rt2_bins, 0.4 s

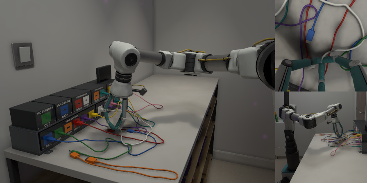R 592 -174 36, 22 -8 -97, 15 99 -4, 1, tips 0 -5 200, 6 5 200, -7 5 200. Base. Camera 199 548 393, 37 -89 -25, -93 -38 -1

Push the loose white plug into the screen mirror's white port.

0 128 128 122 127 126 123 244 128 128 128 128 128 128 128 128 128 128 128 128
